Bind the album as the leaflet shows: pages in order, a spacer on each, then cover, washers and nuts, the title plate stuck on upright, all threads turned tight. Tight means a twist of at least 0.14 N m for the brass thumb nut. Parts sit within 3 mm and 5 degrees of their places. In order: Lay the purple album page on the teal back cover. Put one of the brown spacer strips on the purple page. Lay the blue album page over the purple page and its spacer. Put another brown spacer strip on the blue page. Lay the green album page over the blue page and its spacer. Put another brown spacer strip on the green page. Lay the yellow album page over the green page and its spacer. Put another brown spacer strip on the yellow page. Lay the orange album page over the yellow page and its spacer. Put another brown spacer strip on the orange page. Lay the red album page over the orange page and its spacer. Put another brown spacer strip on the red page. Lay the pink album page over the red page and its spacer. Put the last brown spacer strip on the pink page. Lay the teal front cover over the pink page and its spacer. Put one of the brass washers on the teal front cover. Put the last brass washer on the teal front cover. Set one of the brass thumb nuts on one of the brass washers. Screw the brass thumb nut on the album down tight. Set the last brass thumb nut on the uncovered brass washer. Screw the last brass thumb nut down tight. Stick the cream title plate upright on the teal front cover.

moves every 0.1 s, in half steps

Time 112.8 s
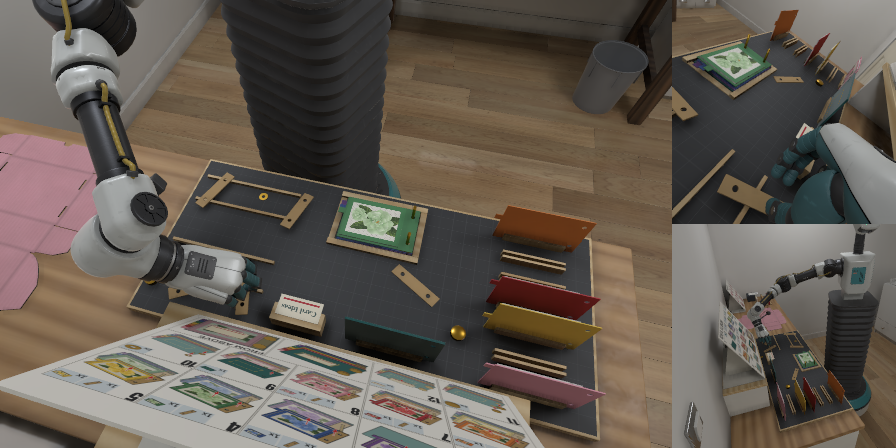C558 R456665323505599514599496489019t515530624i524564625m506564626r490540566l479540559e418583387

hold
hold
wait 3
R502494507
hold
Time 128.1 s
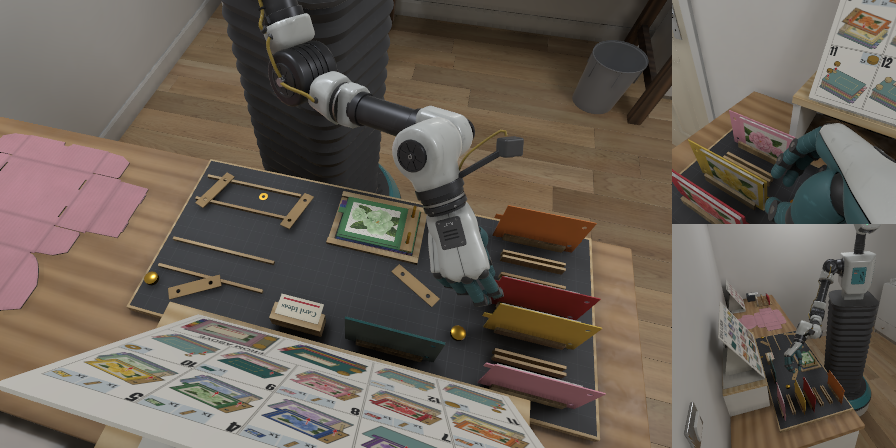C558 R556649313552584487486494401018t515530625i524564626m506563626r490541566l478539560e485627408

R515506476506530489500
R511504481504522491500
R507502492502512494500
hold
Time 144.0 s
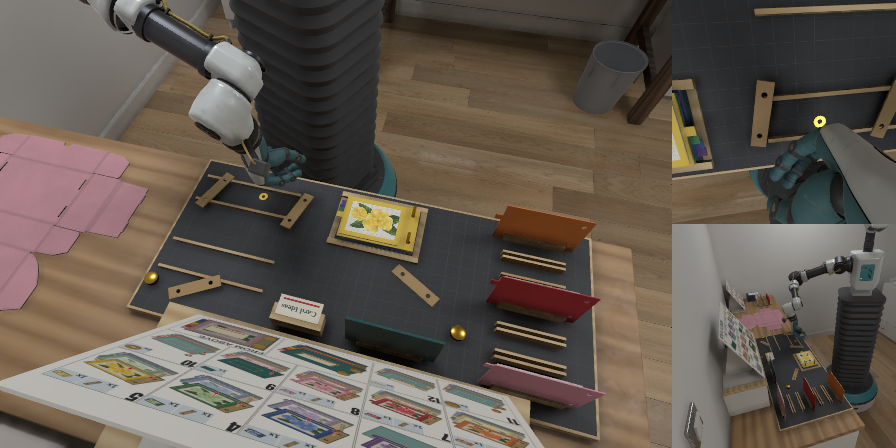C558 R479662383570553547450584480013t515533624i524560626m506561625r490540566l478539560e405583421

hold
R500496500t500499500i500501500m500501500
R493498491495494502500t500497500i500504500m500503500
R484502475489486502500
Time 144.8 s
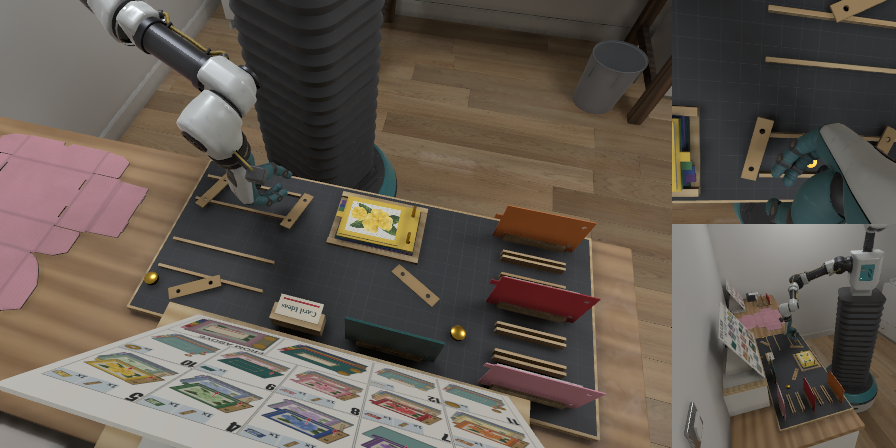C558 R471664373559563551453578458019t514530625i524564626m506564625r490540566l478539560e407589422

R454504440472468507500
R455502443471468508500
R453500442471468508500
R455500443472468507500
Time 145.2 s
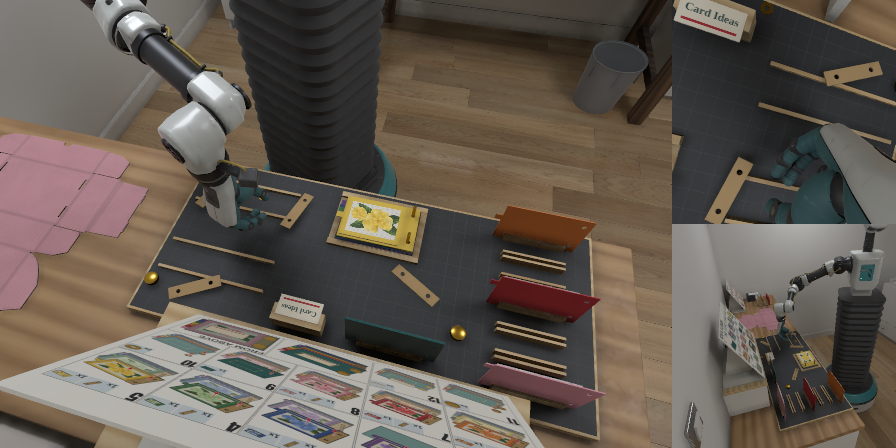C558 R461666361544575550461566436020t514530625i524564626m506564625r490540566l478539560e409592422

R455498443470468506500
R455500445469468508500
R453500444471468508500
R454500446471470508500
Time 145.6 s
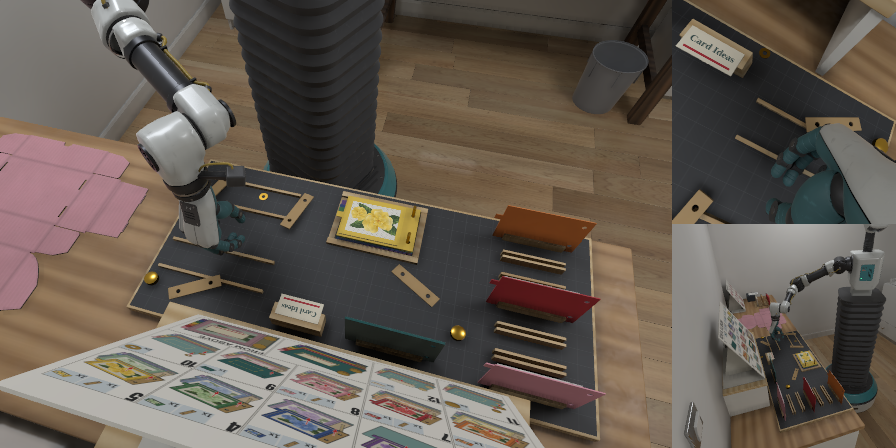C558 R453667350532584544473552419020t514530625i524564626m506564625r490540566l478539560e410593422

R454500446471470508500
R454500446471468510500
R454500446471468510500
R456500447471468508500
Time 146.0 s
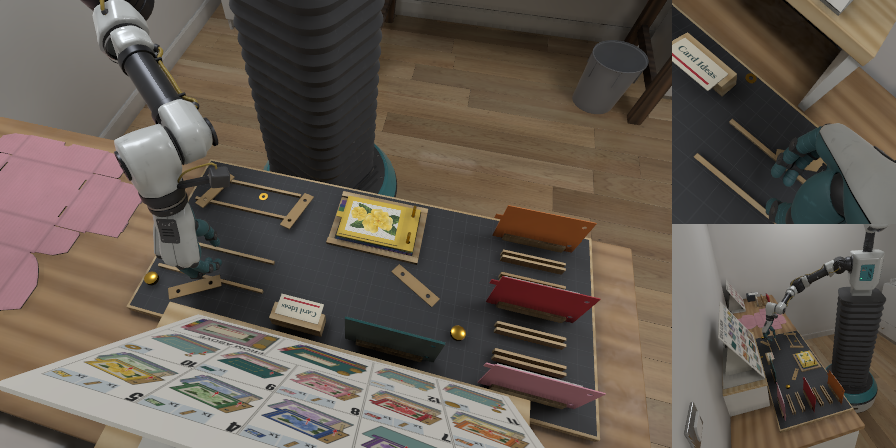C558 R442668338517594531491533406020t514530625i524564626m506564625r490540566l478539560e411594422

R457500450471470508500
R460500453471472508500
R465500461476476508500
R473500471481482506500
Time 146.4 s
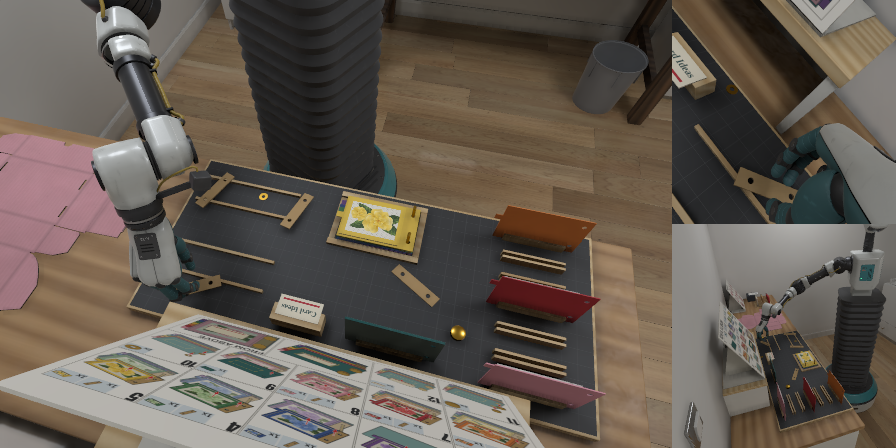C558 R433669327507598516509516402020t514530625i524564626m506564625r490540566l478539560e413597421

R485498484488490504500
hold
hold
hold
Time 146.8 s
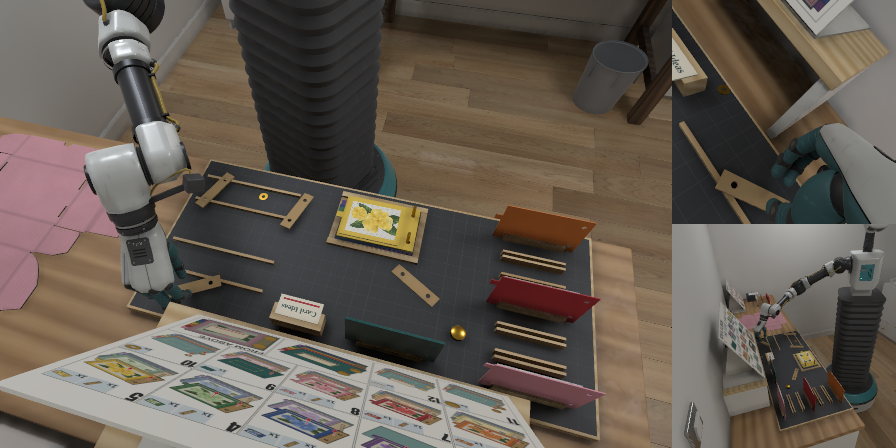C558 R431669325504599511513511401020t514530625i524564626m506564625r490540566l478539560e414597421

hold
hold
R502494505
hold
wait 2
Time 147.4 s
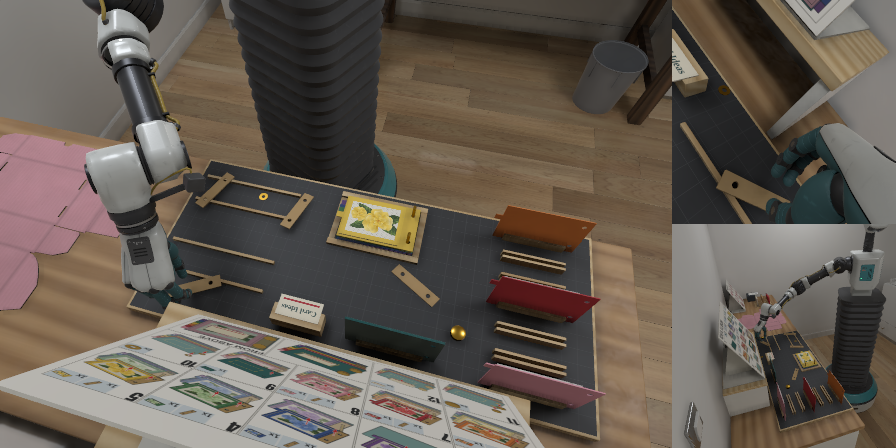C558 R431669325504599511513511401020t514530625i524564626m506564625r490540566l478539560e414597421

R500506506
R500518506502500501500
R501528509
R504528508
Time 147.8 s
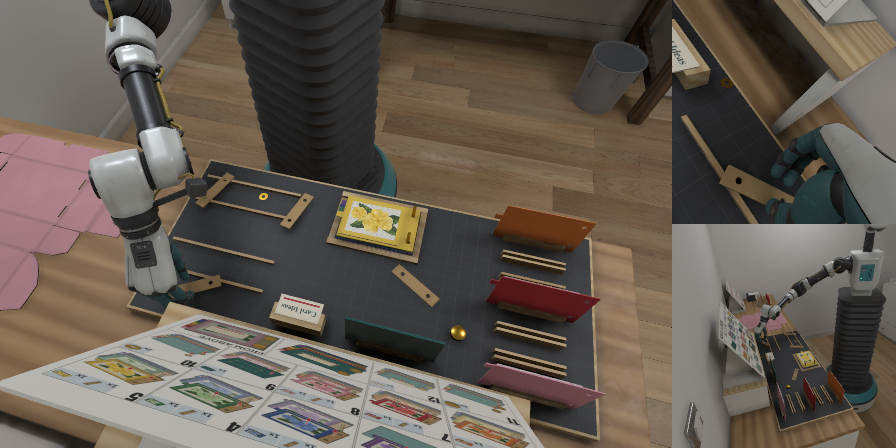C558 R431673326504599512513512402020t514530625i524564626m506564625r490540566l478539560e416600421

R504522508
R502514505
hold
hold
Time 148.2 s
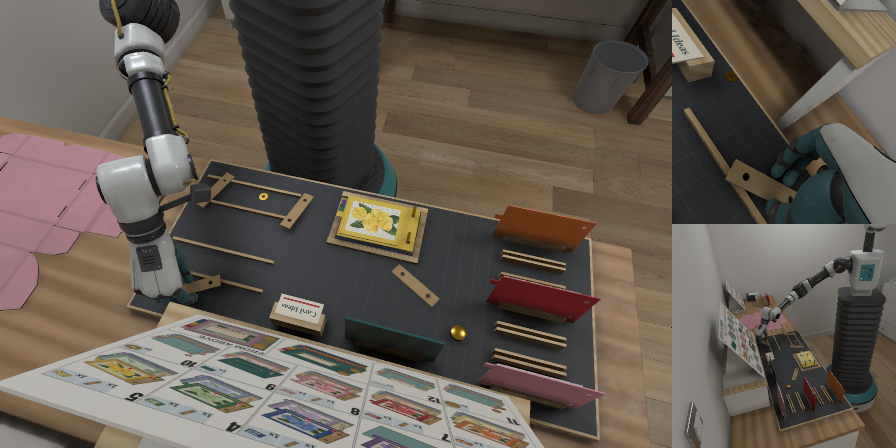C558 R431677326504599512513512402020t514529625i524564626m506564625r490540566l478539560e419603422

Rt501500500
Rt501501500i500494500m500495500
hold
Ri500494500m500497500
hold
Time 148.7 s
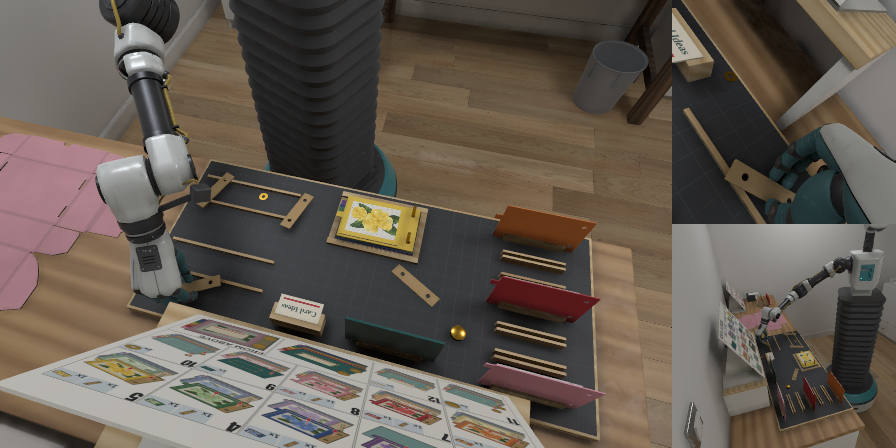C558 R431676326504599512513512402016t515529625i524560626m506561626r490540566l478539560e419603422

Rt500507499i499497499m500498499r500500499l501500499
Rt501509498i499496498m500496498r500500497l501500497
hold
Rt501507498i499496499m500496499r500500497l501500497
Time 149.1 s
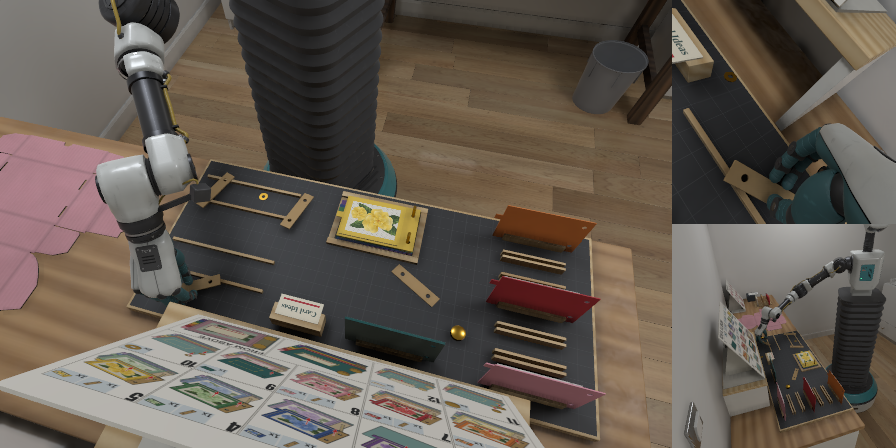C558 R431676326504599512513512402010t515534624i524558625m506559625r490540563l479539557e419602422

R502498505r500500497l501500497
hold
Rr500500497l500500498
Rl500501498
hold
Rt501505499r500501498
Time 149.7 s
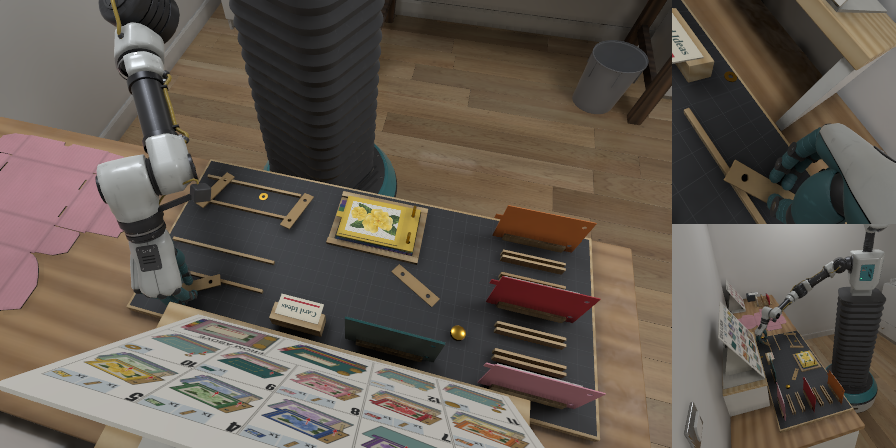C558 R431676326504599512513512402009t515534624i524558626m507559625r490540559l479540553e419603422

R500492504
R502486505r500501499l500501499
R513476505500496500500t501506498i499495498m500496498r499501499
R529470507500492500500i500497499r499502499
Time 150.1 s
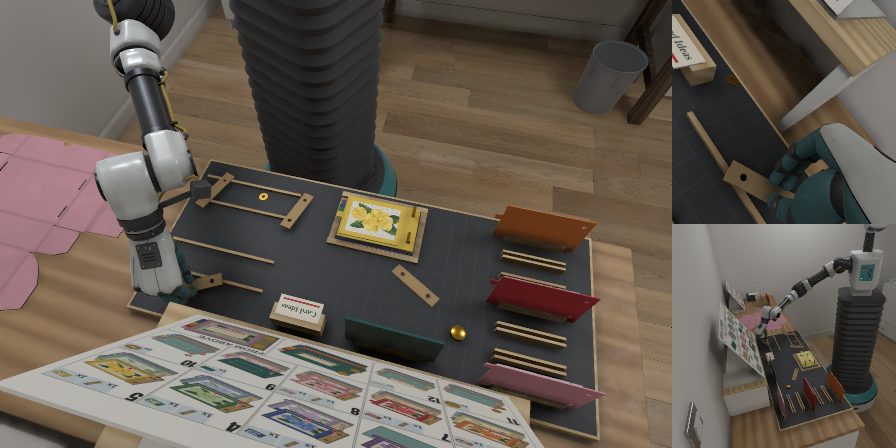C558 R432674326504599513514512402007t516535624i523555624m507558625r490541558l479541552e417601422

R553468511498484499500
R579468517498476499500m499496499
R602470523498470499500
R614474528498468499500
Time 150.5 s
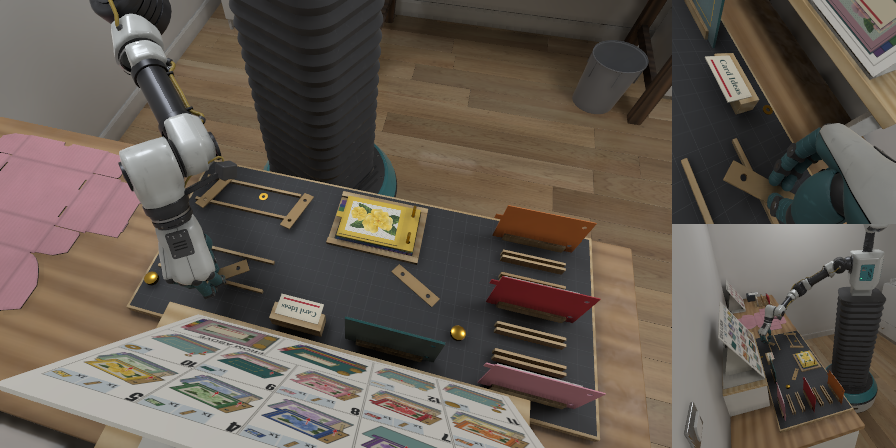C558 R448669329502599512530511405007t515534624i524555625m506558625r490542557l479541552e416600422

R617478529496466499500
R615478528496466499500
R615480530497466497500
R615480530497466497500
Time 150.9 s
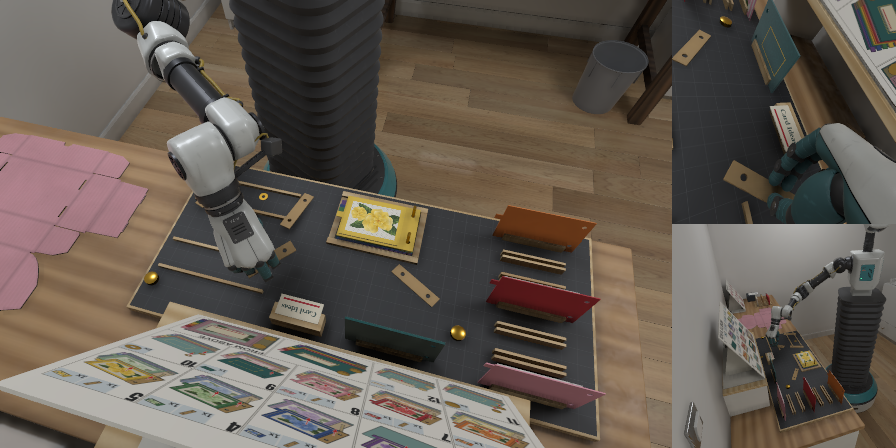C558 R467666333501599510548508413007t515534624i524555625m506558625r490542557l479541552e422606423

R616482533495466496500
R615480535494466498500
R613478536493466497500
R613476536495468496500
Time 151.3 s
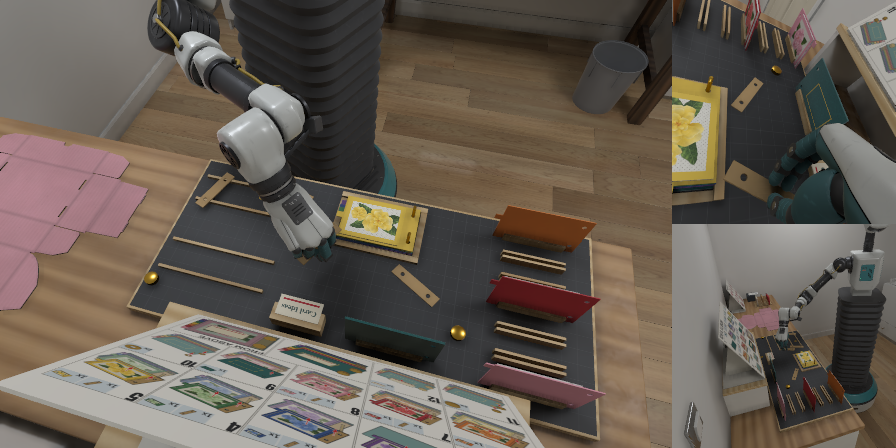C558 R492662340501600506569504428007t515534624i524555625m506558625r490542557l479541552e433614423

R611476535495468496500
R611476535494468498500
R611478535493468497500
R611482535494468498500
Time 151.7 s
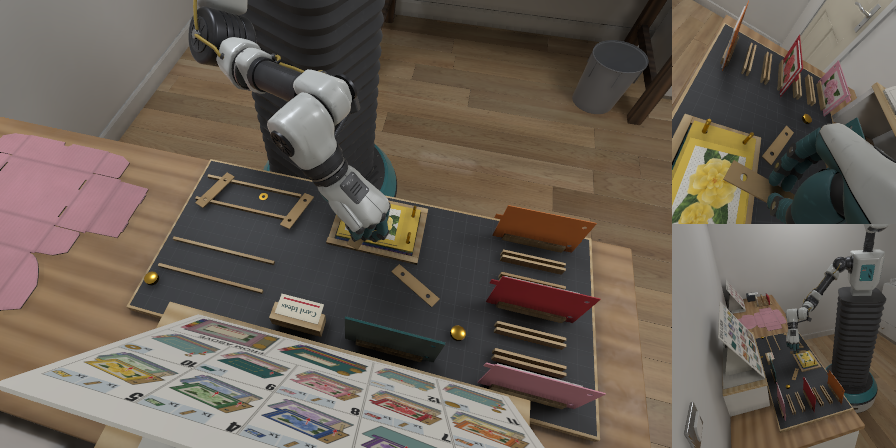C558 R513659346502600502583500444007t515534624i524555625m506558625r490542557l479541552e448620424

R606492535494468498500
R600500535494470498500
R576508531494478498500
R550508521496484499500
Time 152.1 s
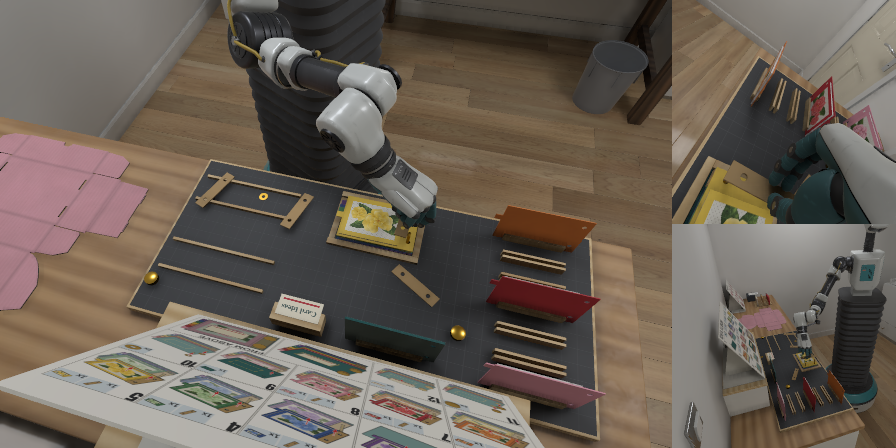C558 R531659351502600499591497460007t515534624i524555625m506558625r490542557l479541552e465622426

R523506513
hold
hold
hold
R501496503
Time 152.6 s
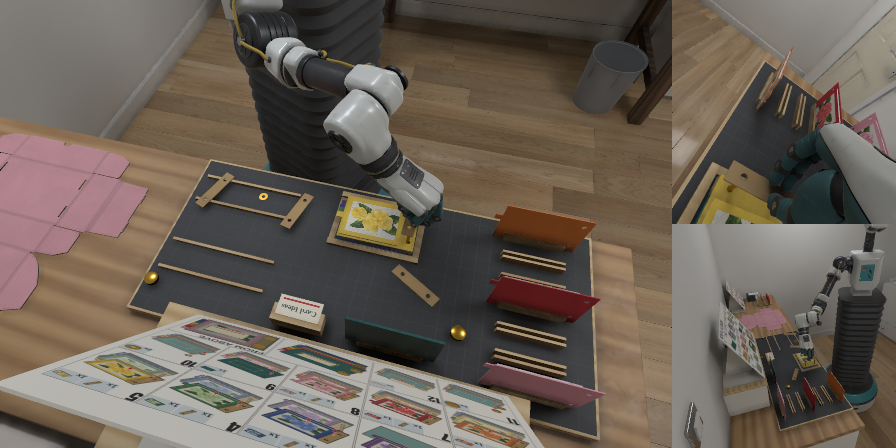C558 R533660352503600499592497462007t515534624i524555625m506558625r490542557l479541552e467623427

hold
hold
R499500502498496499500
R499504502498494499500
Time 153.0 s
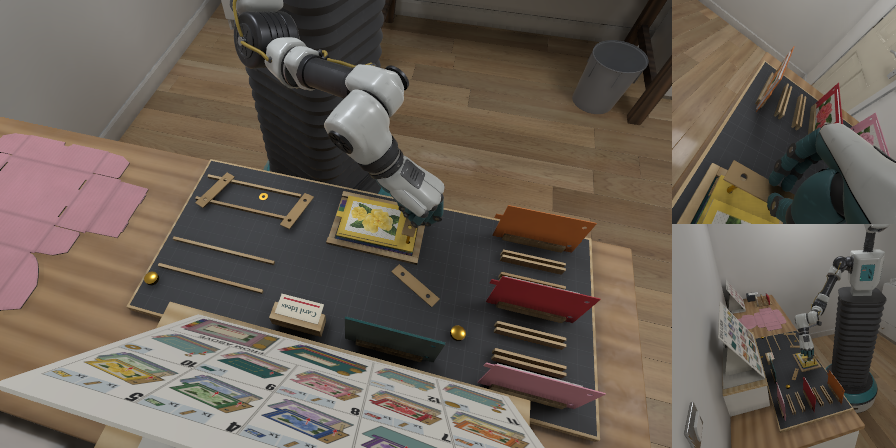C558 R533661352503600499593497462007t515534624i524555625m506558625r490542557l479541552e468623427

R500508500499492497500
R500508500499494497500
R500508500
R501506503
